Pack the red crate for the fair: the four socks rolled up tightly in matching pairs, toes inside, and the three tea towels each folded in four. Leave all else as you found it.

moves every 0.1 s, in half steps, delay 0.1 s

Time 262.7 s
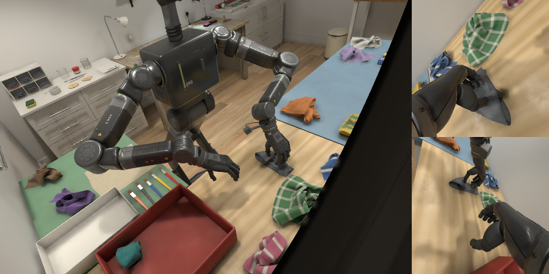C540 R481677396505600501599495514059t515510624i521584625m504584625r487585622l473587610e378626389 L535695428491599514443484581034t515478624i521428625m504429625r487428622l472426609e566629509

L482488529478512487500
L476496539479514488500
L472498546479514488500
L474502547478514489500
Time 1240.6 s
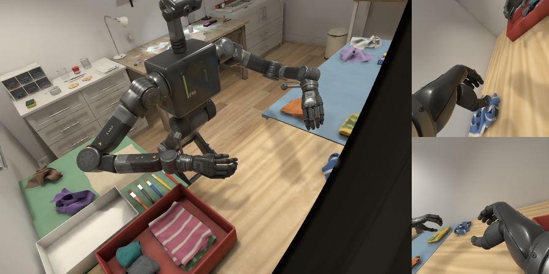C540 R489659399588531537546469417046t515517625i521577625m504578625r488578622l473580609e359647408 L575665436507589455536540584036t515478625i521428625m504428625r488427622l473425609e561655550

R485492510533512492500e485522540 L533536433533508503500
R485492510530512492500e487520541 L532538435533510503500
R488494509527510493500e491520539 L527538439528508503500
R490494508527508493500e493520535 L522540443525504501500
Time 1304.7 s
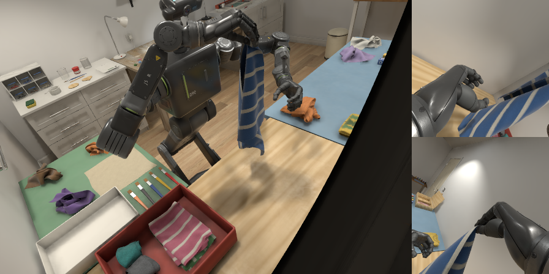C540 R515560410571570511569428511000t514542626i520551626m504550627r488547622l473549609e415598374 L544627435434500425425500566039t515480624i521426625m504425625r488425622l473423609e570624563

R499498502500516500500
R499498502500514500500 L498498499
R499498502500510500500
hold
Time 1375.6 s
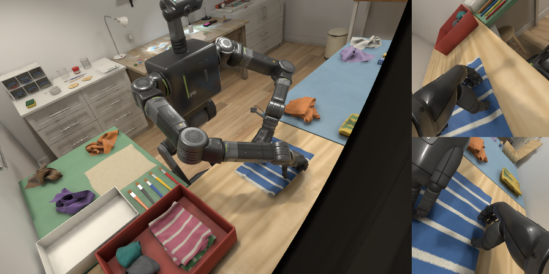C540 R550702413500600500576500565050t515514625i521579625m504579625r487580622l472582610e461629390 L522702443500600499572500570050t515486624i521420625m504420625r487420622l473418609e568648530

R497510498501500498500t502525495i500488498m500494499r500497500l500497500 Lt501490499i500504500m500502500r500505500
R496510500504500498500t502522495i500488498m500493499r500496500l500496500 L502508501498500503500t501481497i500509499m500504499
Rt501515496i500489498m500493499r500495500l500495500 L499508502t502475496i500512499m500506499l500502500
R493508496501500498500t500508498i500491499m500493500r500494500l500494500 L496508502497500505500t502478495i500511498m500507499r500503500l500503500
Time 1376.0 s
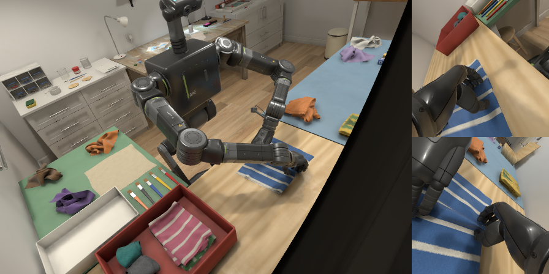C540 R550703414502600502575497566020t516537621i521569624m504573624r487574622l472576610e460630390 L522702442499600498572502570042t515481624i521424625m504423625r487425622l473423609e568648530

R495506497501500498500m500494500r500494500l500494500 L496506502t501485496i500510498m500507499r500505500l500506500
R495506497501500498500t500503500i499495500m500495500r500495500l500494500e497500498 L501506503498500503500t500491498i500509499m500507500r500507500l500507500
R495506497501500498500i499495500m500496500r500495500l500495500 L501504503i500507499m500506500r500506500l500506500e501496505
R495506497501500498500t500505499i500494499m500496500r500496500l500496500 L501504503499500502500t500496499i500506499m500504500r500505500l500505500e501494505
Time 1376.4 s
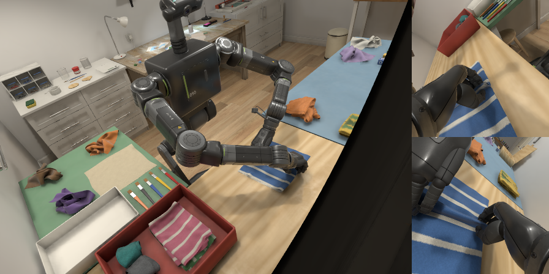C540 R550703413504600504575494566005t517543619i521562623m504566623r487567622l472568610e459631390 L521703442496600496572506569009t517458619i521436623m504431623r487430622l473428609e567649532

R495506497503502499500t500505499i500494499m500496500r500496500l500497500 L501504503499500502500t500495499i500506499m500504500r500505500l500505500
R495506497503502499500t500507498i500493499m500496500r500497500l500497500 L501504503498500503500i499506499m500504500r500504500
R494506499501500498500i500492498m500496499r500497500l500497500 Lt501495499i499506499r500504500l500503500
R494508499501500498500t501508497i500491498m500496499r500497500l501497500 L501504503497500501500t501494498i500507499m500503500r500503500l499503500
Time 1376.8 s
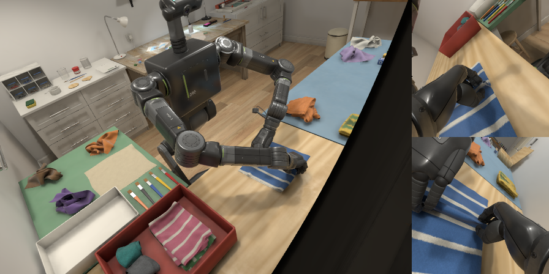C540 R550703413506600506576492565002t517545620i521561624m504562624r487562622l472564610e458632389 L521703442493600494572509569003t516456619i521439623m504437623r487436622l473434609e567648533

R495508497501500498500 L501504503497500501500t501493498i500508499m500503500r500503500l499503500
R494508499501500498500t501509497r500498500l500498500 L501504503498500503500i500508498r500503500l500503500
R494508499501500498500i499491497m500496499 Lt501492497i499509497m500503499l500503500
R496508500501500498500i499490497r500498500l500498500 Lt501491496m500503499r500503500l500503500
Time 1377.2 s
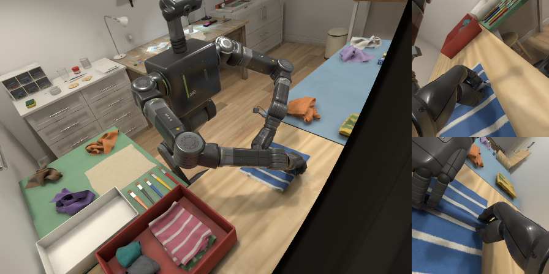C540 R550703413508599507575489565001t517545620i521560625m504561624r487559622l473561610e457633389 L521703442492599492572512569001t517456620i521440624m504440624r487440622l472438609e567649534

Rt500509496 L501504503500500500500i500510497
Rt501510496
Rm501496499 Lm501503499
Ri499489497 Lt501490496
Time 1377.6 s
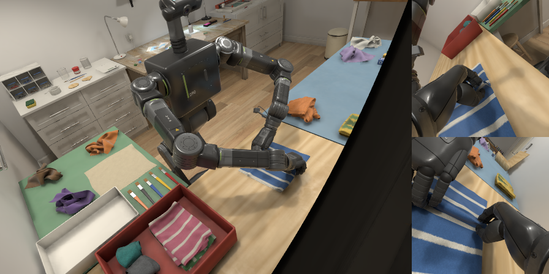C540 R550703413509599508575488565000t517545620i521561625m504560624r487557622l473559610e456633389 L522703442491599491571513569000t517455620i521440624m504441623r487443622l472441609e567649534

Rr500499500l500499500
R496506500 L499502502
R496502500t501511495i500489496m500495498 L499498502l500501500
R497496498i500488496r500499500 L499494502i499511497
R497492501l500499500 L499488502r500501500
R497482501 L499480502m500503500
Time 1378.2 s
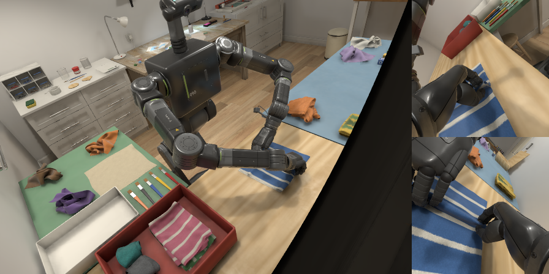C540 R550702413509599507575488565000t517545621i521560625m504559624r487556622l473558610e456633388 L522703443491599492572512569000t517456620i521440625m505442623r487443622l472442609e567649535

R497472501500500500500t501512495 L497472501t501489496
R497464501 L497466501i499511496r500501500l500501500
R497460501 L497460501t501488495m500503499
R498470499r500499500 L497468501t501488495i500512496m500504499r500502500l500502500
